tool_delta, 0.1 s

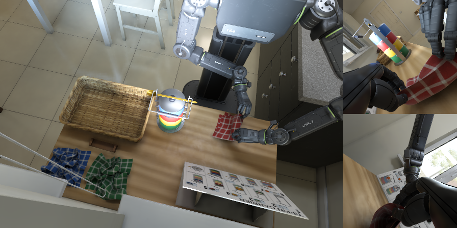R 381 995 458, -14 75 -64, 31 -58 -75, 0, tips 13 35 102, 19 48 104, 5 47 104, -9 36 47, -18 35 43. L 349 1004 354, -26 96 7, 93 27 -24, 1, tips 13 -35 103, 19 -48 104, 5 -48 104, -8 -36 47, -18 -35 43. Base. Camera 1069, 4 91 42, 100 -4 0

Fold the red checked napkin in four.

R517499509503494493501t500503499i500498499m500499499r500500500l501500500 L501517507509500500499t500496498i499503499m500503499r500500500l500500500 B500500500
